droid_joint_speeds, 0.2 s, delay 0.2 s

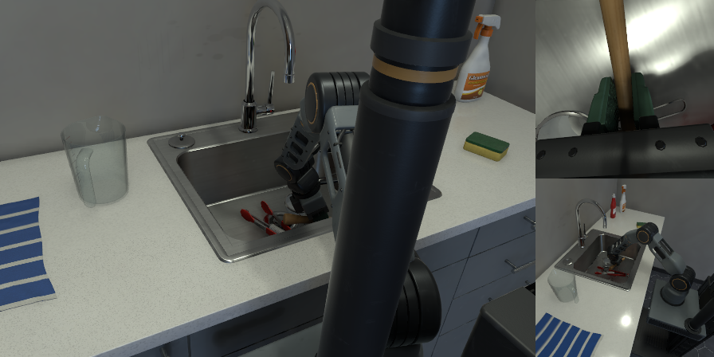R joints 17 51 93 -40 43 -59, 509 -228 32, -12 -43 -90, -96 29 -1, 18. Torso joints 455. Camera -239 354 741, 73 -41 -54, -46 -88 5

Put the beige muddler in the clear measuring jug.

[-0.01, -0.30, 0.08, 0.14, 0.18, -0.19, 0.87, 0.000]
